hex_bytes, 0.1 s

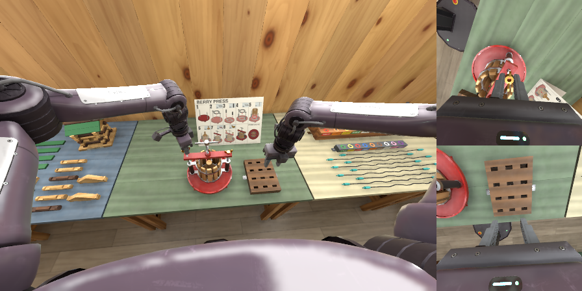R 238 557 333, 0 100 0, 100 0 8, 44. L -147 530 389, 0 100 0, -48 0 88, 17. Base. Camera 778, 0 79 62, 100 0 0

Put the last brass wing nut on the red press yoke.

80080080080080080099F8027FD825800800800FFC800800800
